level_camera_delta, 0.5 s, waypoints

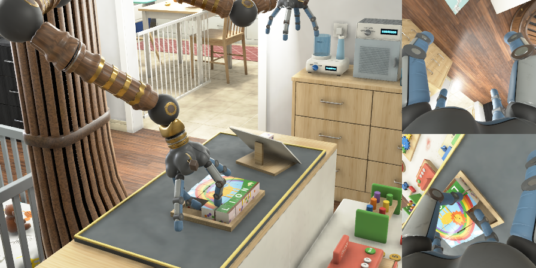R -13 735 1335, 36 93 -10, -80 36 47, 46, tips 0 -33 179, 141 0 161, 0 33 179, -142 0 161. L 384 511 2456, 0 100 0, -39 0 -92, 195, tips 0 110 179, 110 0 179, 0 -110 179, -110 0 179. Base. Camera 801, -1 37 93, 100 4 0

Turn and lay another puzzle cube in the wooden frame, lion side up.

R514500493t500500500i504500496m500500501r496500496 L500500500500500500500 B500500500
